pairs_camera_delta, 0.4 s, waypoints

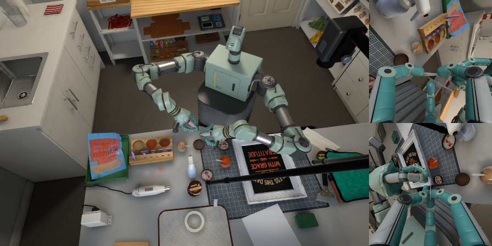R 60 29 1164, 66 56 51, -44 -27 86, 0, tips 0 -8 146, 6 4 146, -8 4 146. L 102 71 1186, -68 17 71, -73 -7 -68, 29, tips 0 23 132, 19 -11 133, -20 -11 133. Base. Camera 1280, -7 -53 -84

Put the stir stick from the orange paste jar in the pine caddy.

R: position x=-44 y=-3 z=-7 rotation rx=+6.2 ry=+0.8 rz=+6.1 thumb thumb_x=+0 thumb_y=+8 thumb_z=-4 index index_x=-10 index_y=-7 index_z=-7 middle middle_x=+10 middle_y=-6 middle_z=-6 | L: position x=+44 y=+25 z=+2 rotation rx=-9.6 ry=+3.3 rz=+2.9 grip=-8 thumb thumb_x=+0 thumb_y=-3 thumb_z=-1 index index_x=-5 index_y=+3 index_z=-3 middle middle_x=+6 middle_y=+3 middle_z=-3 | base forward=+0 left=+0 turn_left=+0.0
